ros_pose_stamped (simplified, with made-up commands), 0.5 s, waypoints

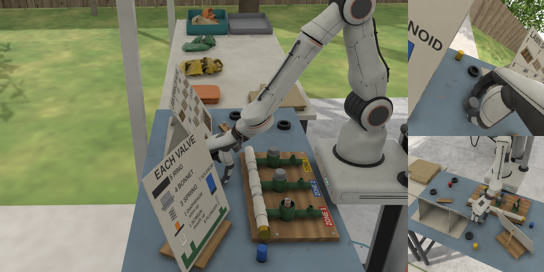R 554 43 881, 0 0 -100, 89 -46 0, 44, tips 21 34 177, 33 99 178, 9 100 178, -14 57 94, -31 55 85. Base. Camera 561 1189 1723, 2 -86 -51, -100 -2 -1
pose: {position: {x: 0.5541, y: 0.0431, z: 0.8813}, orientation: {x: -0.854, y: -0.521, z: 0.001, w: 0.001}}
gripper: {position: 0.0442}
thumb: {thumb_x: 0.0210, thumb_y: 0.0340, thumb_z: 0.1767}
index: {index_x: 0.0333, index_y: 0.0994, index_z: 0.1776}
middle: {middle_x: 0.0093, middle_y: 0.0996, middle_z: 0.1779}
ring: {ring_x: -0.0140, ring_y: 0.0572, ring_z: 0.0939}
little: {little_x: -0.0305, little_y: 0.0550, little_z: 0.0848}
base: {forward: 0.0000, left: 0.0000, turn_left: 0.000}

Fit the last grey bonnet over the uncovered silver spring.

pose: {position: {x: 0.5541, y: 0.0430, z: 0.8817}, orientation: {x: -0.854, y: -0.521, z: 0.000, w: 0.001}}
gripper: {position: 0.0329}
thumb: {thumb_x: 0.0211, thumb_y: 0.0411, thumb_z: 0.1767}
index: {index_x: 0.0333, index_y: 0.0950, index_z: 0.1776}
middle: {middle_x: 0.0093, middle_y: 0.0923, middle_z: 0.1779}
ring: {ring_x: -0.0140, ring_y: 0.0573, ring_z: 0.0937}
little: {little_x: -0.0298, little_y: 0.0553, little_z: 0.0840}
base: {forward: -0.0001, left: 0.0001, turn_left: 0.001}
